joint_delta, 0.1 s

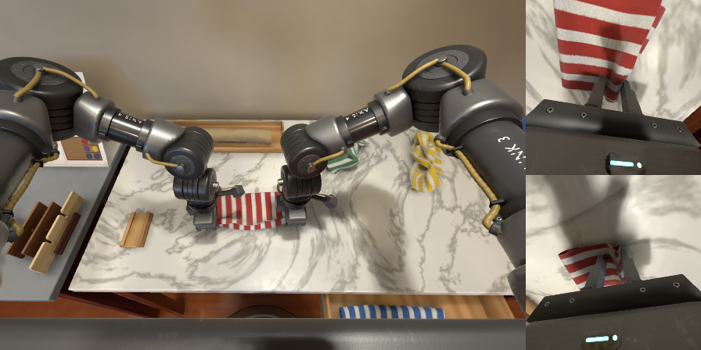R joints 88 7 -120 108 -61 -14 96, 424 -77 834, 6 1 -100, -100 -6 -6, 28. L joints 86 17 -119 115 -65 -19 99, 412 141 835, 6 0 -100, -100 -6 -6, 28. Torso joints 776. Base. Head 0 54. Camera 122 0 1462, 58 0 -81, 0 -100 0

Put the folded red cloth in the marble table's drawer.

R499499500490501509492498 L499503500491504506487498 B500500500 E501500
